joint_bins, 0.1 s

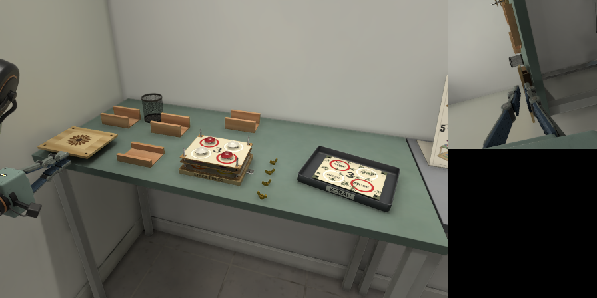R joints -25 77 30 104 24 -101 -117, 560 365 32, 99 11 -3, -3 -1 -100, 13. Torso joints 303. Base. Camera 118 -325 478, 79 35 -51, 42 -91 1

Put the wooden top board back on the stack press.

125 129 129 122 130 131 126 24 128 128 128 128
